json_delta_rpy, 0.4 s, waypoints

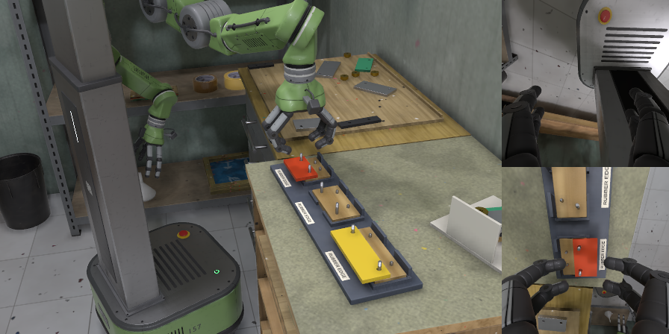R 128 -620 944, 0 0 -100, -96 30 0, 50, tips 18 -33 132, 18 33 132, -18 33 132, -18 -32 132. L 59 189 552, -42 0 -91, 0 -100 0, 126, tips 18 74 147, 18 -74 147, -18 -74 147, -18 74 147. Base. Camera -452 -1395 1465, 44 74 -50, 84 -53 -5

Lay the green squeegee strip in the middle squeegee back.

{"right": {"position": {"x": 106.7, "y": 79.1, "z": 8.5}, "rotation": {"roll": 0.4, "pitch": -0.2, "yaw": -6.1}, "grip": 0.38, "thumb": {"thumb_x": 0.0, "thumb_y": 1.0, "thumb_z": -1.0}, "index": {"index_x": 0.0, "index_y": -0.1, "index_z": -0.4}, "middle": {"middle_x": 0.0, "middle_y": -1.0, "middle_z": -1.0}, "ring": {"ring_x": 0.0, "ring_y": 1.0, "ring_z": -1.0}}, "left": {"position": {"x": 0.0, "y": 0.1, "z": -0.1}}}
